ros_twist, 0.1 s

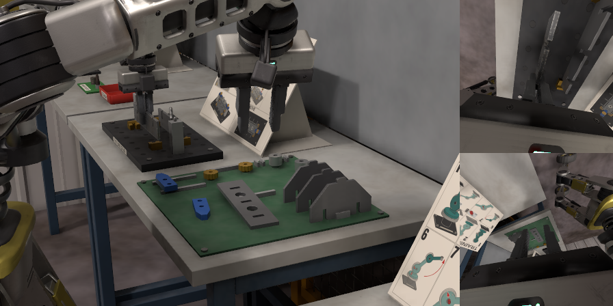R 399 -278 1128, -4 40 -92, -100 -8 1, 30. L 221 558 909, 0 0 -100, 95 30 0, 6. Base. Camera 294 -1198 1395, 7 95 -32, 100 -8 -4

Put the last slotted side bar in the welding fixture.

right_twist: {linear: {x: 0.000, y: 0.000, z: 0.000}, angular: {x: 0.00, y: 0.00, z: 0.00}}
right_gripper: {position: 0.030}
left_twist: {linear: {x: -0.034, y: 0.193, z: -0.003}, angular: {x: 0.00, y: 0.00, z: 0.00}}
left_gripper: {position: 0.000}
cmd_vel: {linear: {x: 0.000, y: 0.000}, angular: {z: 0.00}}
